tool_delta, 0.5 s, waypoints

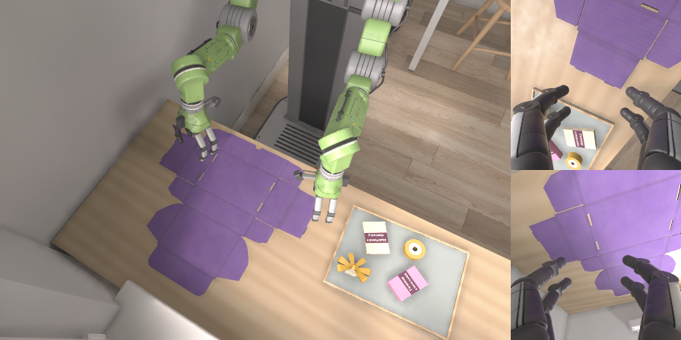R -230 908 523, -13 96 -23, 72 -7 -69, 83, tips 18 -51 147, 18 47 147, -18 47 147, -18 -47 147. L 129 967 355, -7 98 -20, 13 20 97, 83, tips 18 51 147, 18 -48 147, -18 -48 147, -18 48 147. Base. Camera 1055, -6 90 43, 100 6 0

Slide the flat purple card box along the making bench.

R439481583498483514484t500511500i500489499m500489499r500511499 L571461526514500577485t500492500i500508499m500508499r500492499
